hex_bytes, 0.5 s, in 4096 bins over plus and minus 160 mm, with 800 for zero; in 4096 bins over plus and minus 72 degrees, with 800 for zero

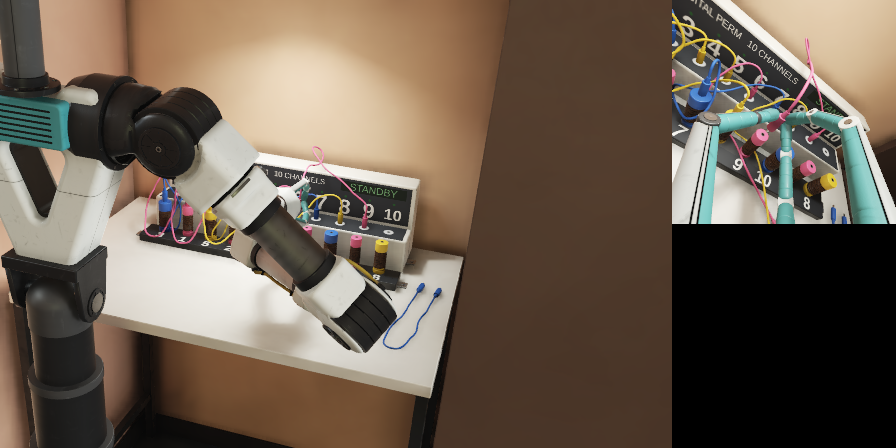R -29 676 1545, 25 30 92, 97 -14 -22, 5, tips 0 -13 198, 4 5 196, -4 6 197. Base. Camera 864, 3 43 90, 100 -8 0

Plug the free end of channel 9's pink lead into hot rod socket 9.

7497FF9768007FF7F5ED280079083487D84C858775841859800800800
